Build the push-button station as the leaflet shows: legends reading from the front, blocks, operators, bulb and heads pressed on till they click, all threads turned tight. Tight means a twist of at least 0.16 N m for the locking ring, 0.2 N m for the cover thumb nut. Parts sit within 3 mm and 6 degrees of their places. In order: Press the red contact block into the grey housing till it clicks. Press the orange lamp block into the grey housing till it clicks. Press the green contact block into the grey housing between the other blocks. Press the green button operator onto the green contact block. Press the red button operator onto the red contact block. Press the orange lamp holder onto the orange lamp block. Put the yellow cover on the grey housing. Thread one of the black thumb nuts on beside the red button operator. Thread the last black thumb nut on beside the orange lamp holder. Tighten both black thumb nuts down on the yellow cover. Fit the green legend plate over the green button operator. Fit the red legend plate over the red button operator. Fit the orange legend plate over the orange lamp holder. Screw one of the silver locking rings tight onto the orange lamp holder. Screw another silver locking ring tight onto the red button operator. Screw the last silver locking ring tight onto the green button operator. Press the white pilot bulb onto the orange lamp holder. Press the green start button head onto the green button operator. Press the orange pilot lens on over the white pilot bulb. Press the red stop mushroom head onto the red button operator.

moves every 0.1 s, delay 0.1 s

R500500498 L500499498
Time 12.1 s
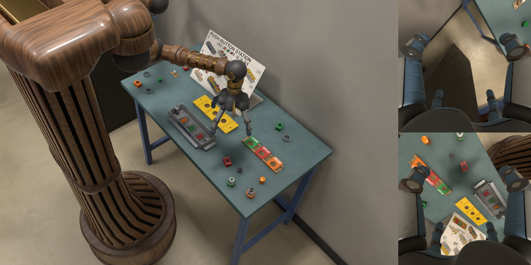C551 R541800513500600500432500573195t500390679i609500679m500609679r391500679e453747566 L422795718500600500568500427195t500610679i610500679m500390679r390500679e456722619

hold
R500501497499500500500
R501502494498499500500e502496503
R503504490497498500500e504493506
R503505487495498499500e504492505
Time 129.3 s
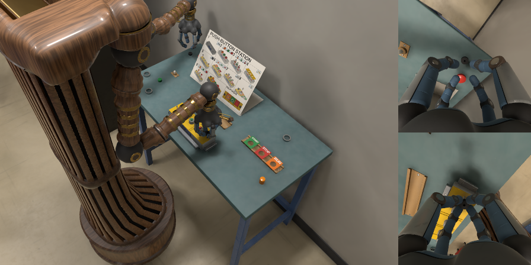C551 R516838524500600500408500462018t500480678i518499678m501518679r480500678e435789461 L492842701500600500452500588043t500531679i531500679m500469679r469500679e439756612

R500505500
R499505500
R499504500
R499504500t500512493i484501491m499482490r516499491
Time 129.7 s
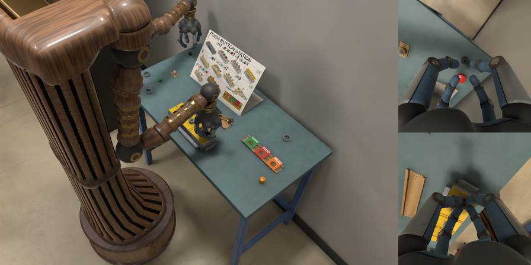C551 R516840524500600500408500462018t500480678i518499678m501518679r480500678e435789461 L492842701500600500452500588043t500531679i531500679m500469679r469500679e439756612

R499505499
R499505499
R499505500
R499505500
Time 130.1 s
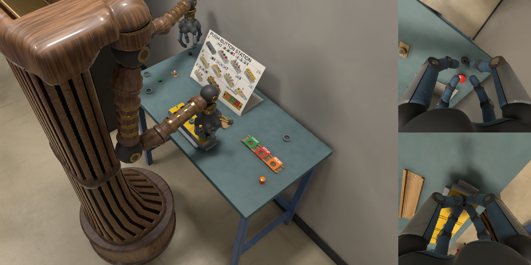C551 R516843524500600500408500462018t500481678i518500678m500518679r480500678e435789460 L492842701500600500452500588043t500531679i531500679m500469679r469500679e439756612

hold
R499499499
hold
hold
hold
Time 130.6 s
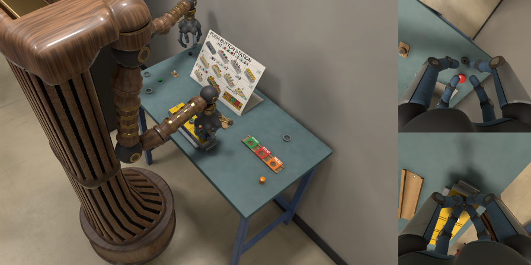C551 R516844524500600500408500461018t500481678i518500678m500518679r480500678e435789460 L492842701500600500452500588043t500531679i531500679m500469679r469500679e439756612

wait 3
Le496500506
Le492503508
Le490505509
Le490505509
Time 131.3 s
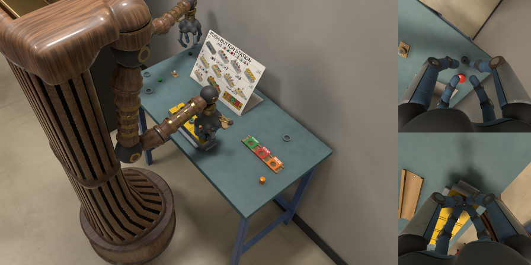C551 R516844524500600500408500461018t500481678i518500678m500518679r480500678e435789460 L492842701500600500452500588043t500531679i531500679m500469679r469500679e437757613

Le490503510
Le490502510
Le490502510
Le490502510
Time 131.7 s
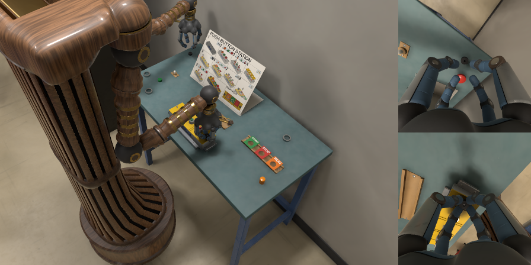C551 R516844524500600500408500462018t500481678i518500678m500518679r480500678e435789460 L492842701500600500452500588043t500531679i531500679m500469679r469500679e432759616

Le491502510
hold
hold
hold
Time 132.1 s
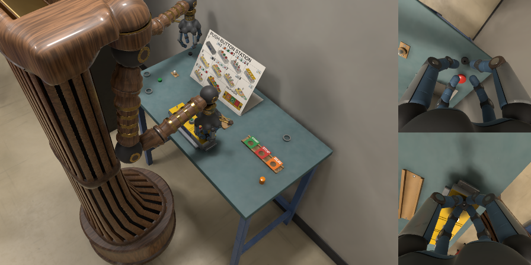C551 R516844524500600500408500462018t500481678i518500678m500518679r480500678e435789460 L492842701500600500452500588043t500531679i531500679m500469679r469500679e428761618

L500508499
L500519499
L499525500
L499525500
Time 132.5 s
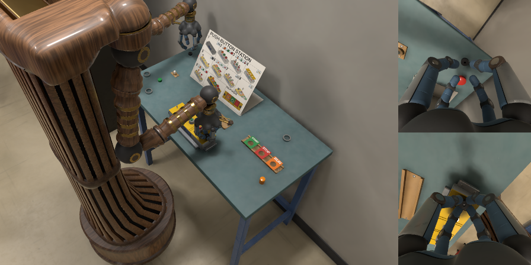C551 R516844524500600500408500461018t500481678i518500678m500518679r480500678e435789460 L492846701500600500452500588043t500531679i531500679m500469679r469500679e428760619

L498521499
L499516499
L499512499
L499508499
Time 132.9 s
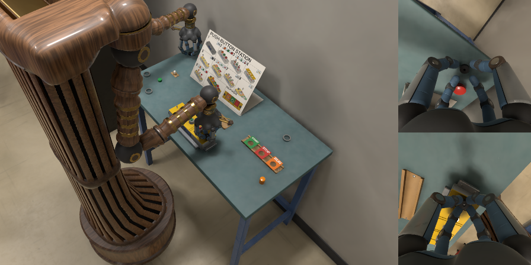C551 R516844524500600500408500462018t500481678i518500678m500518679r480500678e435789460 L492856701500600500452500588043t500531679i531500679m500469679r469500679e428758623

L498504499
hold
hold
hold
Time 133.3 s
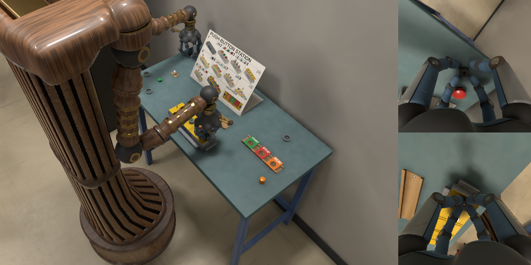C551 R516844524500600500408500462018t500481678i518500678m500518679r480500678e435789460 L492859701500600500452500588043t500531679i531500679m500469679r469500679e428757624

hold
Ri485500491m500482490r517500490
L499499498
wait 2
L499498499
hold
Lt500497500i496500500m500503500r503500500
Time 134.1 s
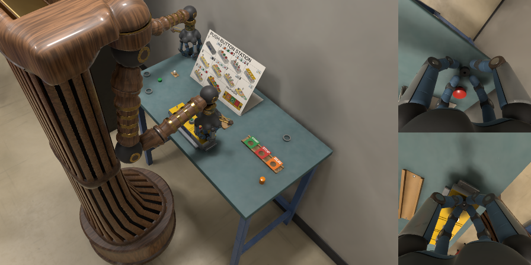C551 R516844524500600500408500462018t500481678i518500678m500518679r480500678e435789460 L492859701500600500452500588043t500531679i531500679m500469679r469500679e428758623

L499499499500501500500t500495500i494500500m500505500r505500500
Lt500495500m500506500r505500500
Lt500495500i494500500m500506500r505500500
L499499499500499500500t500495500i494500500m500506500r505500500
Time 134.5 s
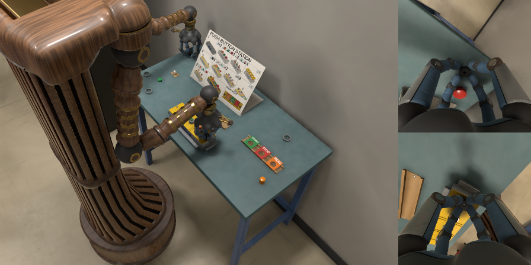C551 R516844524500600500408500462018t500481678i518500678m500518679r480500678e435789460 L492859701500600500453500588033t500526679i526500679m500473679r473500679e428758624

L499499499500500500500t500495500i494500500m500506500r505500500
Lt500495500i494500500m500506500r506500500
Lt500495500i493500500m500506500r506500500
L499498499500499499500t500499499i497500498m500503498r502500499
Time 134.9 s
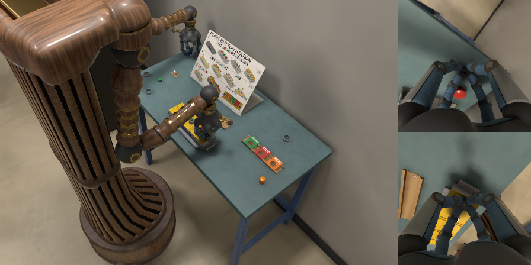C551 R516844524500600500408500462018t500481678i518500678m500518679r480500678e435789460 L492859701500600500453500588023t500521679i520500680m501479680r478500680e428757624

L499499499500500499500t500495496i491500494m499509494r508500495
L498499499t500490494i485500490m499516490r515500491
L498492499t500487493i481500489m499519489r518500489
L499485498500499500500t500488494m500517491r517500490
